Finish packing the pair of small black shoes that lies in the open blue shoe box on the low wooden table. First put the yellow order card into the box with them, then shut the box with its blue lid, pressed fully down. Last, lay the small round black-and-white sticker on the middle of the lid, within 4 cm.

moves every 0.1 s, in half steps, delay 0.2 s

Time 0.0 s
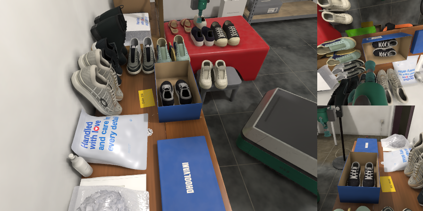C550 R537586438496600494516495401040e563538433

hold
R494504498505498510500
R486510495510494523500
R473518488512486529500
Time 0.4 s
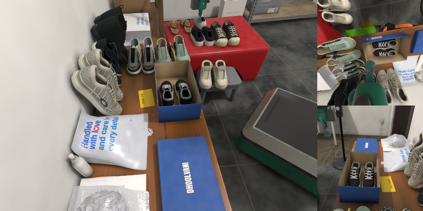C550 R537586438493600496516497401040e564539432

R459526481514476525500
R450532477516472521500
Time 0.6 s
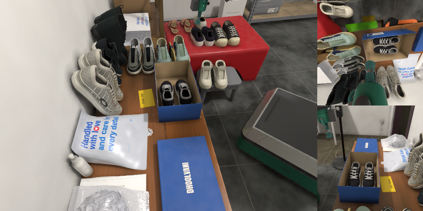C550 R534588437482598500521503402040e567541429

R446536476516470521500
R448534476515470519500
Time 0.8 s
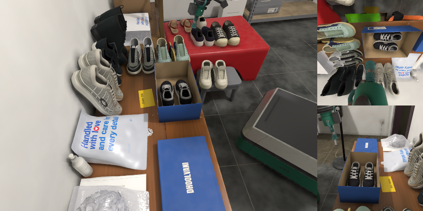C550 R529592434474597503531511406040e565545426

R448534478517470517500
R446534476517470519500
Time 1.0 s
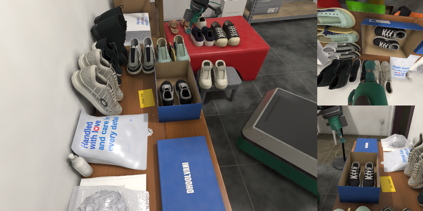C550 R523596432467594505540519410040e563549423

R446536476517470519500
R448534478517472519500
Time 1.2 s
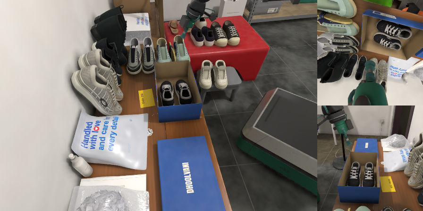C550 R517600429460591507549528417040e561553420

R448534476517472519500
R448534476517472519500
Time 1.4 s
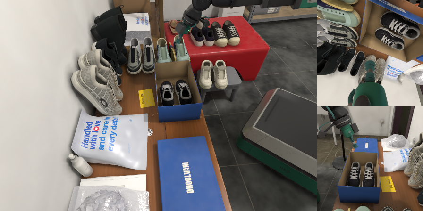C550 R511603426453588508555537425040e558558417

R448534478517474517500
R446536476514472505500
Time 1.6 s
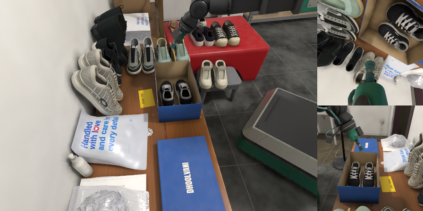C550 R505607424446583509560546434040e556563415

R446534476513472489500
R448536478513472479500
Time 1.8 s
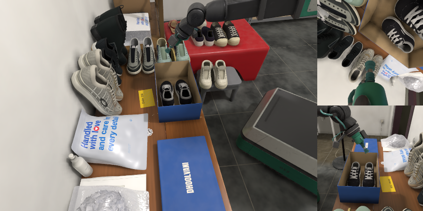C550 R499611421442581508565551444040e552567413

R450538477510472477500
R452540479510472477500
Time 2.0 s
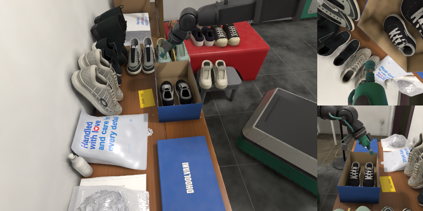C550 R493615418448585506574549454040e543569412

R452544479510472477500
R457546481510472477500
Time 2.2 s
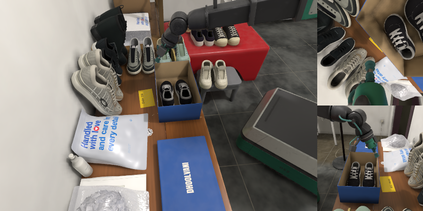C550 R488620416455589505583543464040e534572411

R461550481508470477500
R463554483506470477500
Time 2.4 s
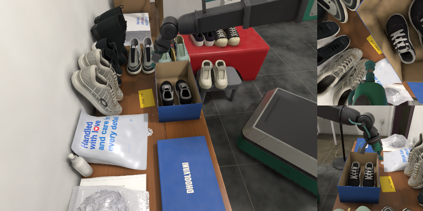C550 R483625414462593504589537475040e526575409

R469556486506470477500
R473560488506470477500
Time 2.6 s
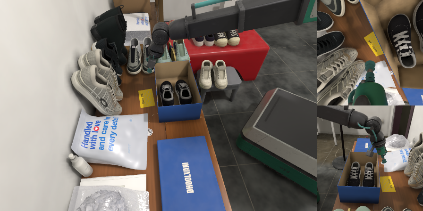C550 R479631412470595502595530487040e518579408

R477564490504470478500
R481562493500474474500
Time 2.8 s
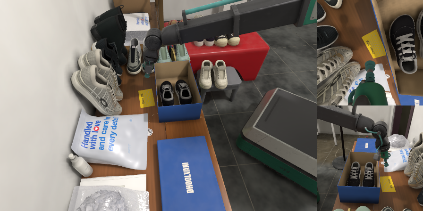C550 R476638410478598502598522499040e511584407

R488562495498484468500
R494552496498492474500
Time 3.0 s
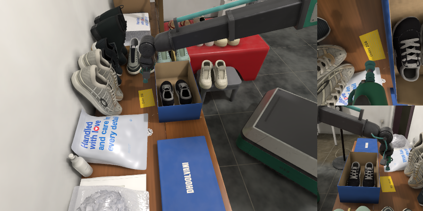C550 R474645409488599501599512509040e504590407

R498538498499496488500
R500522500
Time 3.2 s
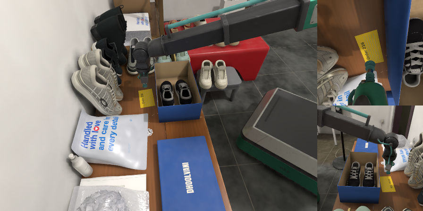C550 R473651409499600500599501513040e498596407

R500508500
hold
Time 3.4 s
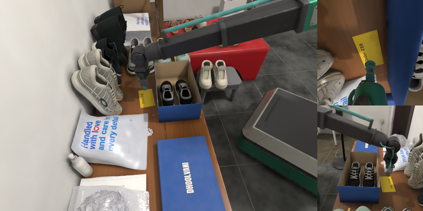C550 R473654409500600500599500513040e497598407

hold
R500504500
R500524500
